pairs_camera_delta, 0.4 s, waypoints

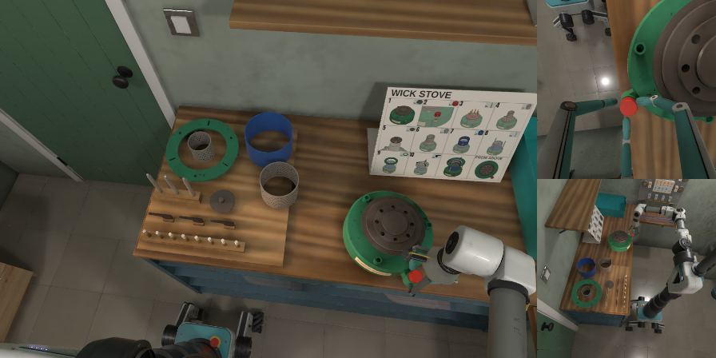R 398 265 904, 4 45 89, 71 -64 29, 40, tips 0 -26 199, 23 14 200, -23 13 200. Base. Camera 1893, -4 -45 -89

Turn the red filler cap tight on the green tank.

position x=-2 y=-4 z=+0 rotation rx=+0.0 ry=+0.5 rz=+0.9 grip=-14 thumb thumb_x=+0 thumb_y=+11 thumb_z=+0 index index_x=+0 index_y=-1 index_z=+0 middle middle_x=+10 middle_y=-6 middle_z=+0 | base forward=+0 left=+0 turn_left=+0.0
